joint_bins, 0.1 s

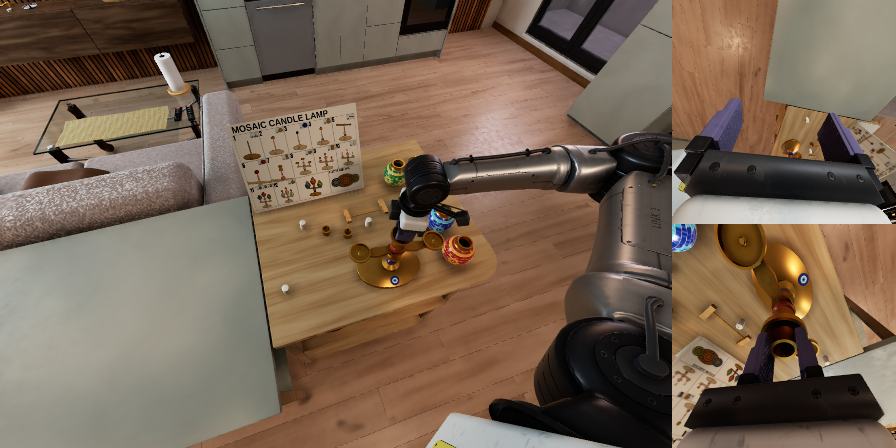R joints 68 84 -82 132 79 -81 7, 343 -384 228, 0 0 -100, -66 75 0, 29. L joints 116 64 -97 119 108 -99 124, 420 311 445, 0 0 -100, 93 -36 0, 94. Torso joints 400. Base. Camera 212 -46 756, 40 -36 -84, -66 -75 0

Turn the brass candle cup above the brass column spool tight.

126 128 130 128 128 128 170 0 128 128 128 128 128 128 128 255 128 128 128 128
